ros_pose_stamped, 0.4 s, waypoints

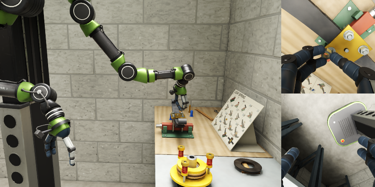R 195 -233 1017, -1 1 -100, -94 35 1, 103, tips 0 -61 145, 12 59 147, -12 59 147. L 591 461 1028, 12 -2 -99, -72 69 -10, 6, tips 0 11 144, 12 -14 146, -12 -9 145. Base. Camera 648 -903 1435, -22 95 -23, 97 23 1
right_pose: {position: {x: 0.1946, y: -0.2333, z: 1.0174}, orientation: {x: 0.568, y: -0.823, z: -0.005, w: 0.002}}
right_gripper: {position: 0.1029}
right_thumb: {thumb_x: 0.0000, thumb_y: -0.0607, thumb_z: 0.1452}
right_index: {index_x: 0.0115, index_y: 0.0594, index_z: 0.1467}
right_middle: {middle_x: -0.0115, middle_y: 0.0594, middle_z: 0.1467}
left_pose: {position: {x: 0.5906, y: 0.4614, z: 1.0283}, orientation: {x: -0.394, y: 0.917, z: -0.031, w: 0.050}}
left_gripper: {position: 0.0056}
left_thumb: {thumb_x: 0.0000, thumb_y: 0.0113, thumb_z: 0.1440}
left_index: {index_x: 0.0115, index_y: -0.0138, index_z: 0.1457}
left_middle: {middle_x: -0.0115, middle_y: -0.0090, middle_z: 0.1455}
base: {forward: 0.0000, left: 0.0000, turn_left: 0.000}

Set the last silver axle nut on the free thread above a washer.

right_pose: {position: {x: 0.1938, y: -0.2334, z: 1.0175}, orientation: {x: 0.568, y: -0.823, z: -0.005, w: 0.001}}
right_gripper: {position: 0.1031}
right_thumb: {thumb_x: 0.0000, thumb_y: -0.0608, thumb_z: 0.1452}
right_index: {index_x: 0.0115, index_y: 0.0593, index_z: 0.1460}
right_middle: {middle_x: -0.0115, middle_y: 0.0593, middle_z: 0.1460}
left_pose: {position: {x: 0.6002, y: 0.4829, z: 1.0296}, orientation: {x: -0.462, y: 0.885, z: -0.016, w: 0.046}}
left_gripper: {position: 0.0000}
left_thumb: {thumb_x: 0.0000, thumb_y: -0.0007, thumb_z: 0.1388}
left_index: {index_x: 0.0115, index_y: -0.0023, index_z: 0.1414}
left_middle: {middle_x: -0.0115, middle_y: 0.0013, middle_z: 0.1408}
base: {forward: 0.0000, left: 0.0001, turn_left: 0.000}
